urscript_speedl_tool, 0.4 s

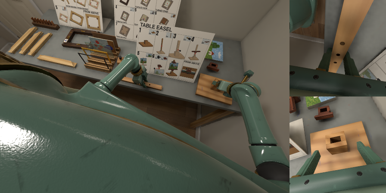R 453 577 324, 23 77 60, 94 0 -35, 93. L 3 665 386, 36 93 -10, 27 0 96, 30. Base. Head 30 66. Camera 1481, 0 91 40, 100 0 0

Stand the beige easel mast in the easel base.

speedl(in_tool([0.000, 0.000, 0.000, 0.00, 0.00, 0.00]), a=5) # right
rq_move(39) # right
speedl(in_tool([0.000, -0.001, -0.002, 0.00, 0.00, 0.00]), a=5) # left
rq_move(210) # left
set_base([0.000, 0.000, 0.000])
set_head([0.00, 0.00])
